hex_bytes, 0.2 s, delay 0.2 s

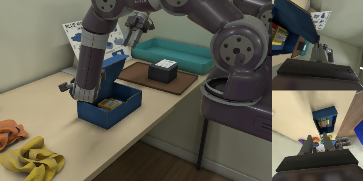R -18 348 1198, -35 80 -49, 80 -1 -60, 37. L -135 365 932, -3 10 100, -13 -99 9, 2. Base. Camera 586, 2 43 90, 100 -4 0

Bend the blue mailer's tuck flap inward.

8017FC8018008008009AC80C82C80B87B80775D9A8800800800
